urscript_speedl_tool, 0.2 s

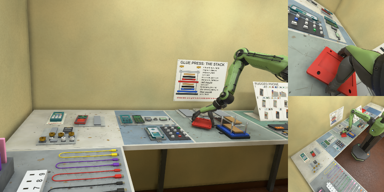R 412 464 1309, -5 100 2, -92 -6 39, 96, tips 15 -15 121, 21 112 121, 4 111 123, -12 111 119. Base. Camera 478, 2 23 97, 100 -7 0

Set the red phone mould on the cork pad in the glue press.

speedl(in_tool([0.000, 0.001, -0.034, 0.00, 0.00, 0.00]), a=5)
rq_move(0)
set_thumb([0.000, 0.000, 0.000])
set_index([0.000, 0.000, 0.000])
set_middle([0.000, 0.000, 0.000])
set_ring([0.000, 0.000, 0.000])
set_base([0.000, 0.000, 0.00])
